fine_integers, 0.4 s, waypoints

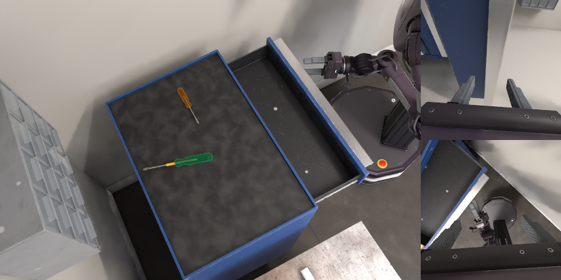R 438 73 1229, 0 0 -100, 0 -100 0, 110. L 393 170 915, 96 29 0, 0 0 100, 58. Camera 356 1026 2159, 21 -35 -91, -94 -31 -10
43778,7341,122900,31392,29,-20,11000,39341,16975,91499,10561,14222,14217,5795

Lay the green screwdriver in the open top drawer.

43773,7342,122898,31386,32,-28,11000,38017,15746,91550,10554,14218,14228,5795
